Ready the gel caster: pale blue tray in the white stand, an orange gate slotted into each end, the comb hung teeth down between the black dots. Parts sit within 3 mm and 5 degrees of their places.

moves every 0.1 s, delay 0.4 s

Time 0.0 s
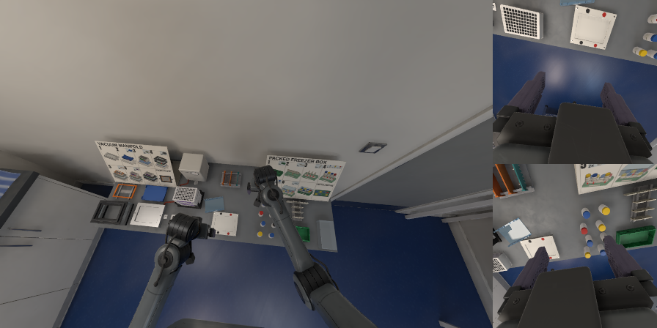C563 R516693312500600500600500491094e549644228 L453681266500600500600500491094e424642181

hold
B504497500
B516490500
B529483500
B537477500
B538476500
B533480500
B521488500
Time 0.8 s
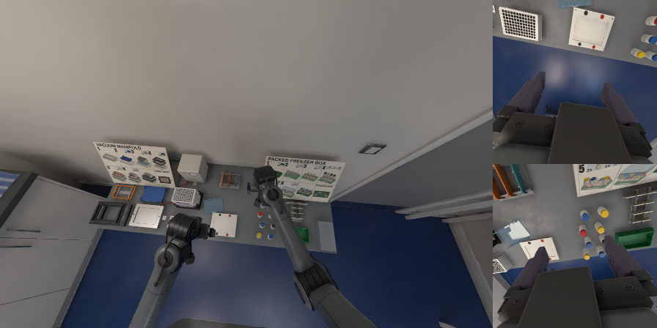C564 R519701308500600500600500491094e552653225 L456689262500600500600500491094e427650179

hold
hold
hold
hold
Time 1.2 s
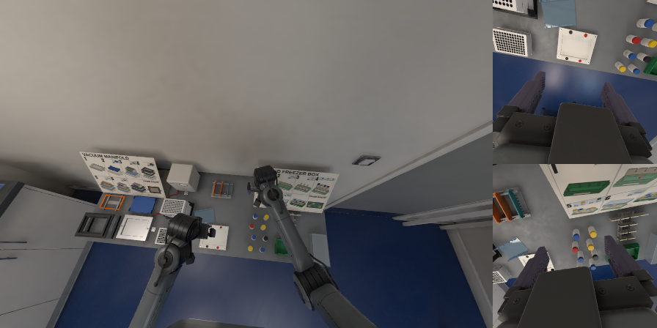C563 R518698311500600500600500491094e550650225 L455686265500600500600500491094e425647179

hold
hold
L499503502500496500500
L497506504500492500500
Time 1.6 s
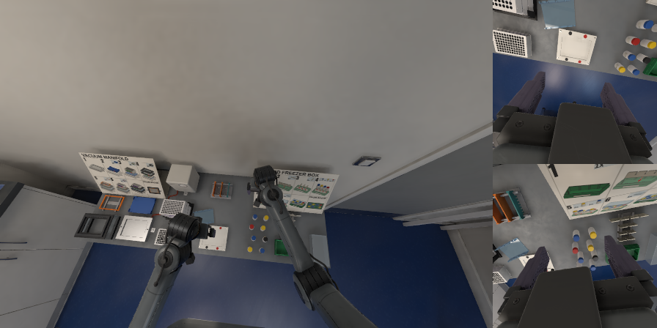C563 R517695312500600500600500490094e550647228 L454684266500600500600500490094e425644182

L495509506500488500500
L495512508500484500500
L495513509500483500500
L494513509500482500500
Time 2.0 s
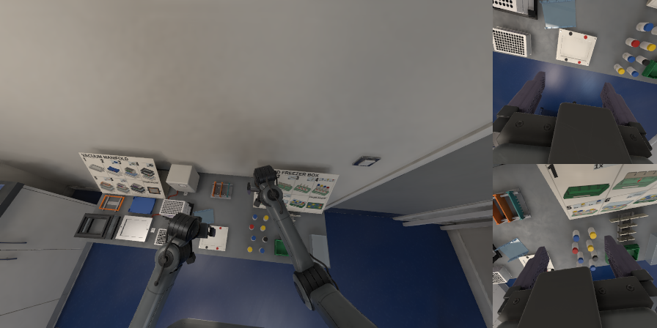C563 R517698309500600500600500491094e550649225 L454687263500600500600500493094e425647179

L494513509500482500500
L494514509500482500500
L494514509501482500500
L494513509500482500500
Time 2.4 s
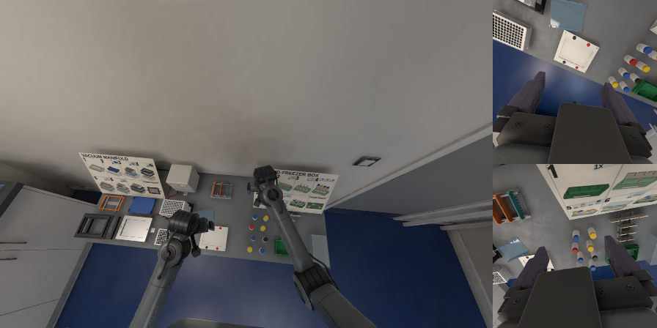C563 R517695312500600500600500490094e550647228 L452689270500600500599500515094e425645184

L494513509500482500500
L494513509500482500500
L494514509500482500500
L494514509500482500500
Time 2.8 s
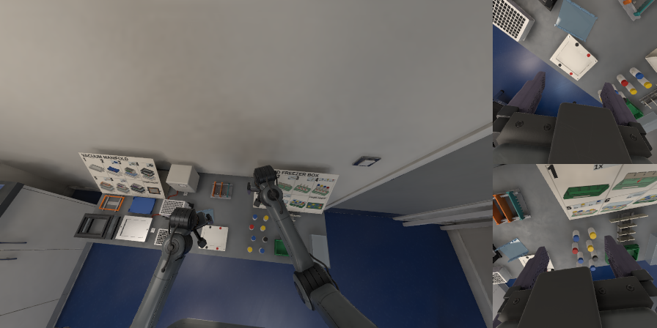C563 R517695312500600500600500490094e550647228 L449696274500600500589500545094e426646186

L494513509500482501500
L494513509501482501500
L494513509501482500500
L494513509500482500500
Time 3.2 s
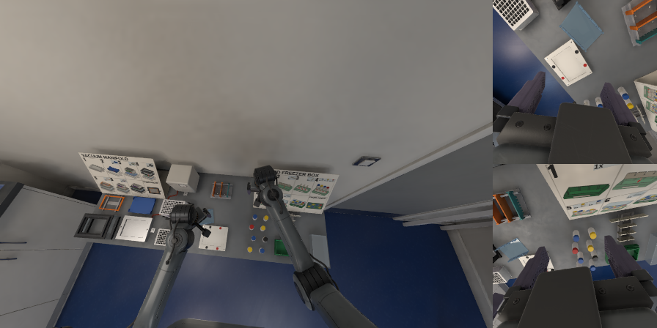C563 R517695312500600500600500490094e550647228 L446701278500600500575500566094e428647190

L494513509500483500500
L493514509500483500500
L494514509500482500500
L495514509500482500500
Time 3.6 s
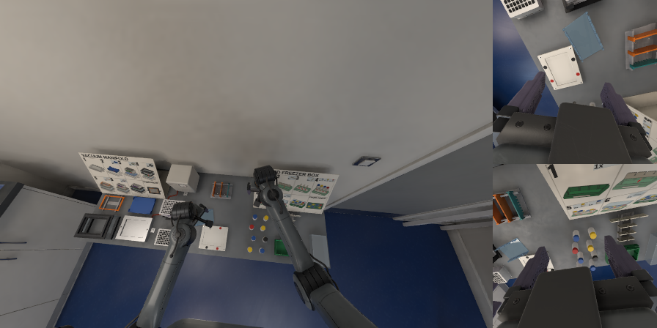C563 R517695312500600500600500490094e550647228 L444707282500600500554500584094e430649193

L494515509500482500500
L494518509500482500500
L494522510501482501500
L494527509501482501500
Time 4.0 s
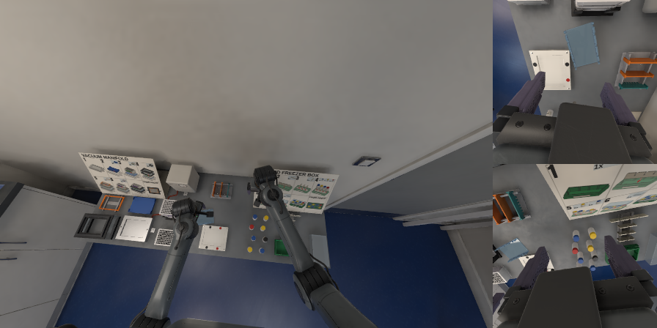C563 R517695312500600500600500490094e550647228 L441714286500600500526500597094e434650197

L495532507500485500500
L496535505500490500500
L499530503500495500500
L500522500500498500500
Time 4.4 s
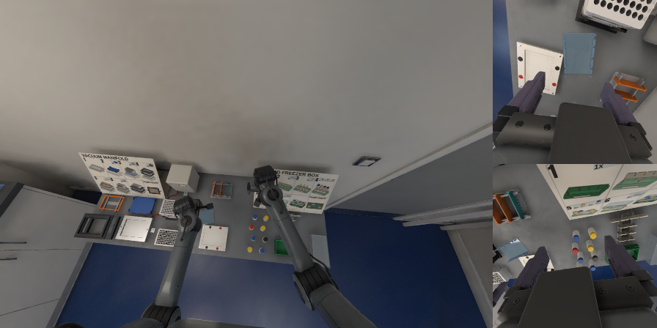C563 R517695312500600500600500490094e550647228 L438722290500600500501500600094e440651203

L500511500
hold
hold
hold
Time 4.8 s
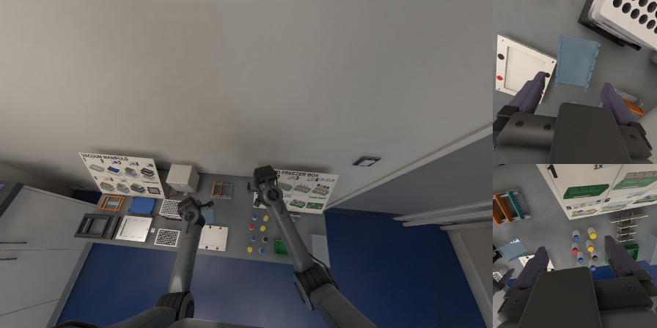C563 R517695312500600500600500490094e550647228 L437737292501600499484501599094e449650210

L500500500
L499505500
L499515500
L500523499
L500527499
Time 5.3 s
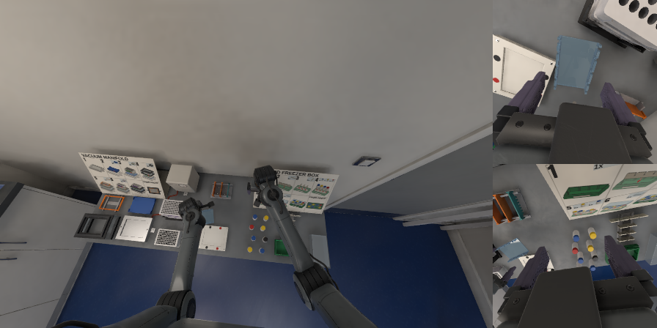C563 R517695312500600500600500490094e550647228 L437739292500600500484500599094e450650211

L499525499
L500521500
L500513500501499501500
L500505500
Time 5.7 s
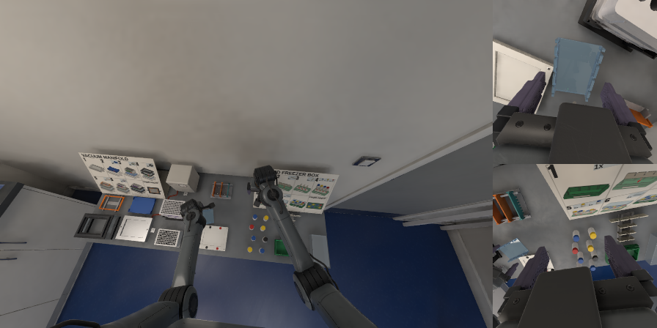C563 R517695312500600500600500490094e550647228 L437747292500600499484501599094e451650214

L500501500500500500500
hold
hold
hold
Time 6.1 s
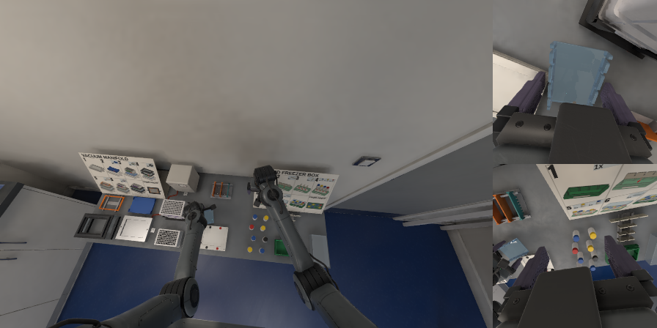C563 R517695312500600500600500490094e550647228 L436754292500600500483500599094e452650219

L500500500500500500460
L500500500500500500460
L500500500500500500460
hold
L500500500500500500460
L500500500500500500490
L500499500500500500490
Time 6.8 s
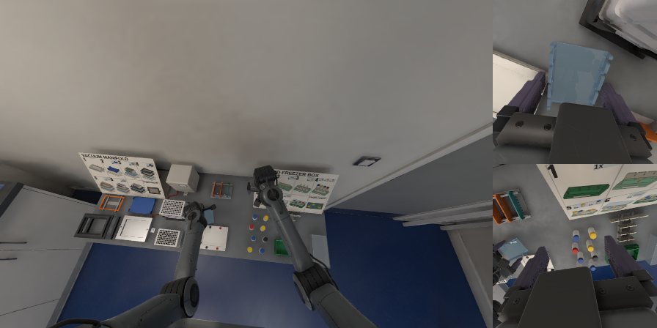C563 R517695312500600500600500490094e550647228 L436755292500600500483500599093e452650219

L499494500500500500490
L500488499e498501490
L505482493500502500500
L509479485500504500500
L516484475500507500500e498498465
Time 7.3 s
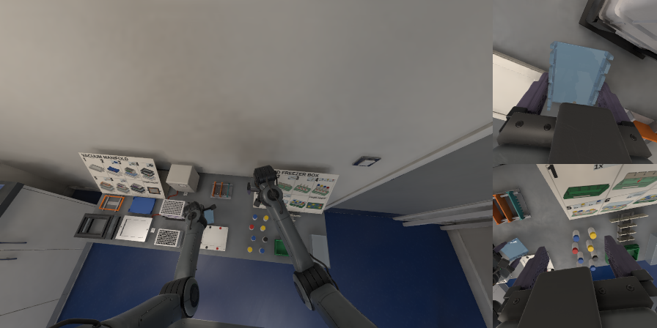C563 R517695312500600500600500490094e550647228 L436754292500600500483500599079e452650219

L521491467500509500500e494497460
L523497462500510500500e496495461
L524501463500510500500e499494466
L522505467499509500500e497494473
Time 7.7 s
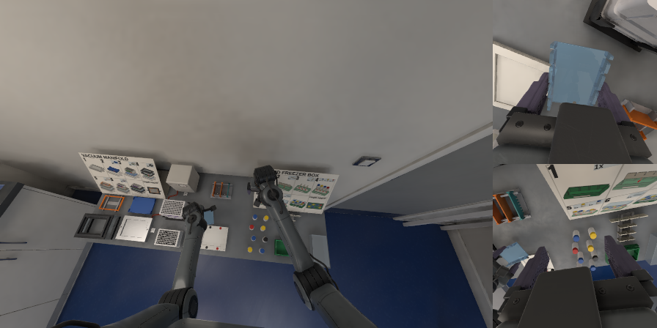C563 R517695312500600500600500490094e550647228 L438747289500600500486500599079e452650211

L518508472499507500500e492495479
L512510481500505499500e493497488
L506511490500503499500e499499496
L503507497
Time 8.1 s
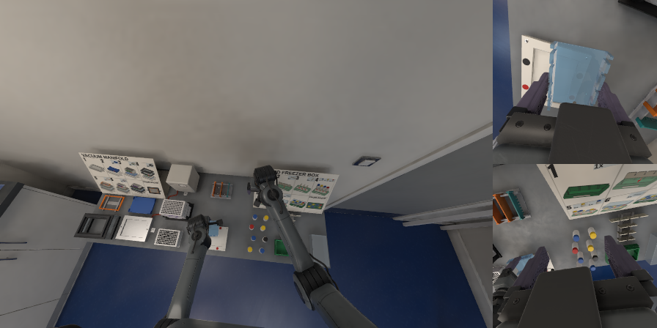C563 R517695312500600500600500490094e550647228 L447745275499600501499499600079e450648194

hold
hold
hold
hold
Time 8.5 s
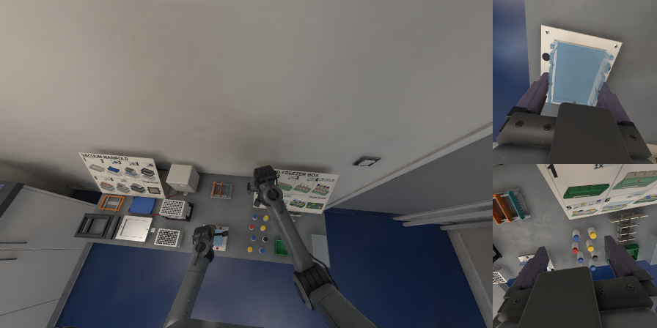C563 R517695312500600500600500490094e550647228 L454749264500600500509500600079e448647188

L500501500
L499503500
L499504500
L500504500
L500504500
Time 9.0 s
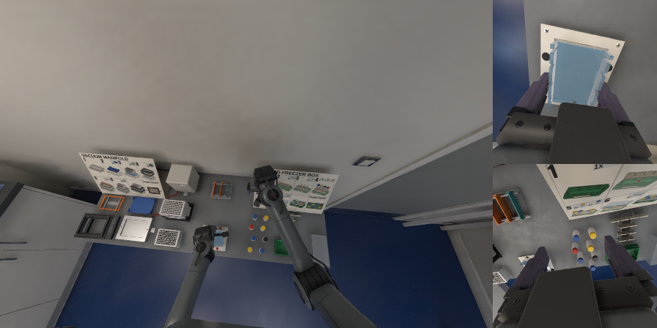C563 R517695312500600500600500490094e550647228 L454750264500600500509500600079e448647189

L500503500
hold
hold
hold
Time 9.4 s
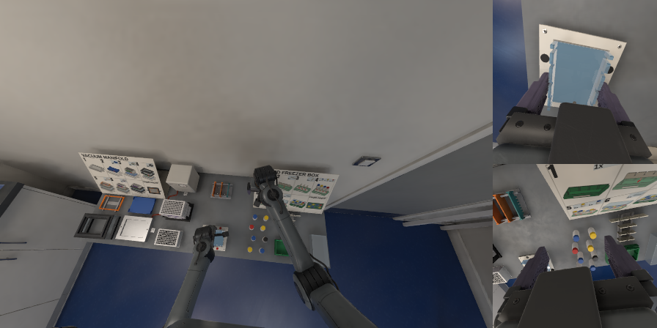C563 R517695312500600500600500490094e550647228 L454752264500600500509500600079e448647189

hold
hold
hold
hold
L499501499500500500514
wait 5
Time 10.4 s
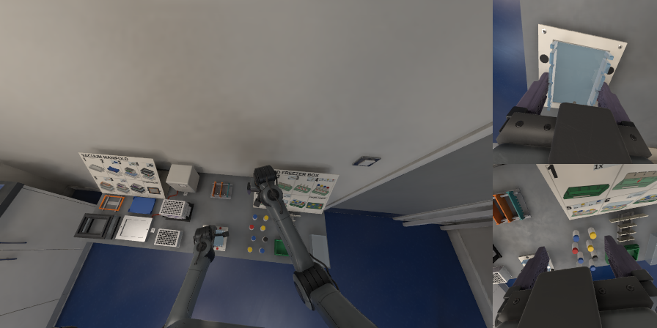C563 R517695312500600500600500490094e550647228 L454752264500600500510500600079e448647190

L501494500
L501485500
L500481500
L500481501
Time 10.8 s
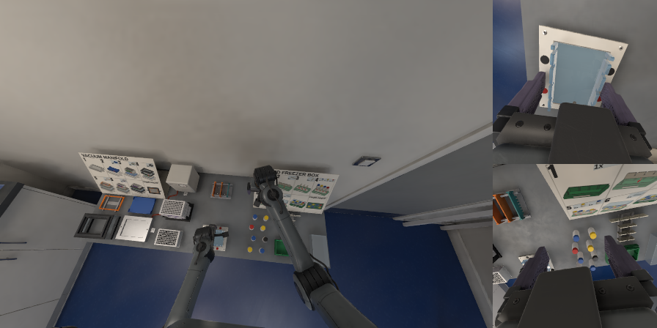C563 R517695312500600500600500490094e550647228 L454752264500600500509500600093e448647190

L500487500
L500494500
hold
hold
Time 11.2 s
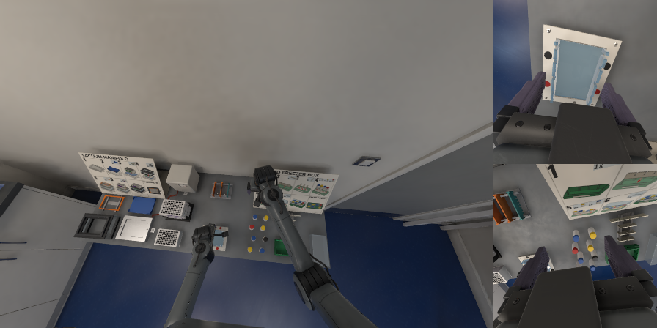C563 R517695312500600500600500490094e550647228 L454746264500600500510500600093e448646187

hold
L499491504500502500460
L499482509501505501460
L498484516502510502460
L498492521502515502500
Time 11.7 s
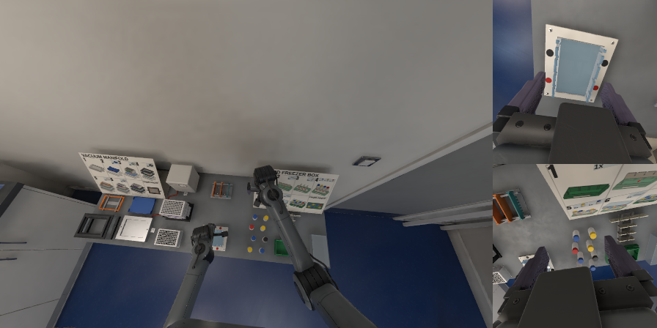C563 R517695312500600500600500490094e550647228 L454743264500600500509500600093e447646186

L498497527502517502460
L498499528503517502464
L498500528503517502500
L498500527503517502500
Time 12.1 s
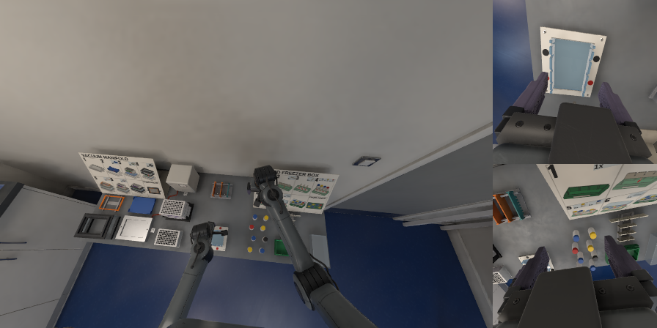C563 R517695312500600500600500490094e550647228 L453738268498600502518499598078e442647186

L498500527503518502500
L499500527503518502500
L499500528503517502500
L498499528503517502500
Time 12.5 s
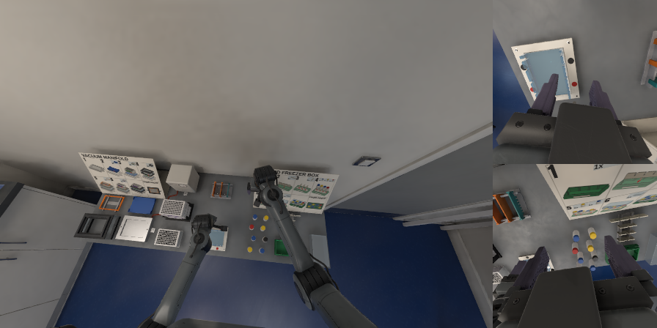C563 R517695312500600500600500490094e550647228 L453737280496600506543496590051e437649195

L498499527503518502500
L498500527503517502500e490501521
L499500528503517502500
L498500528503518502500
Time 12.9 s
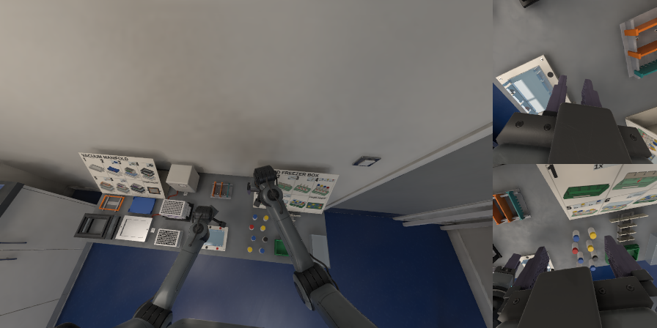C563 R517695312500600500600500490094e550647228 L452737292495599512566494575028e434651204

L499500527503518502500
L499500527503517502500
L499499527503517502500
L499499527503517502500
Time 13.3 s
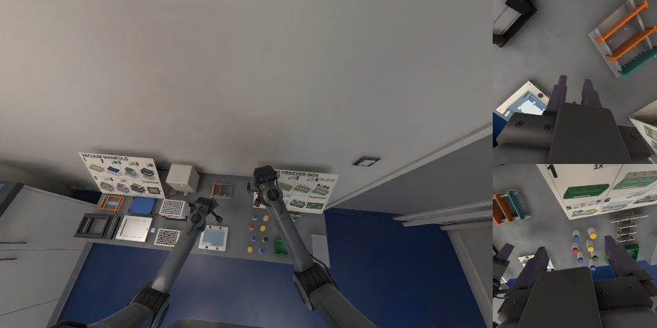C563 R517695312500600500600500490094e550647228 L451737304495598518584494554028e430651213

L498500527503517502500
L498501527503517503500
L499503527503517502500
L500505525503516502500
